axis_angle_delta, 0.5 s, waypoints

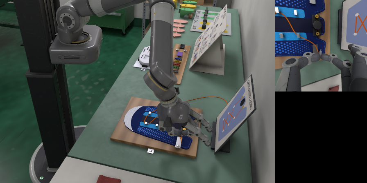R 509 -430 867, 36 10 -93, 89 -34 31, 0, tips 0 -14 159, 30 94 176, 0 9 161, -30 95 177. Base. Camera 324 -1168 1566, 2 82 -57, 100 -1 2

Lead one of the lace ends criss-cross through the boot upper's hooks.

position: -4.6 1.6 -3.5; rotation: 0.15 0.11 -0.98 2.4; thumb: 0.0 0.9 -0.6; index: 0.0 -0.1 0.1; middle: 0.0 -1.5 -1.0; ring: 0.0 -0.3 0.1
base: 0.0 0.0 0.0
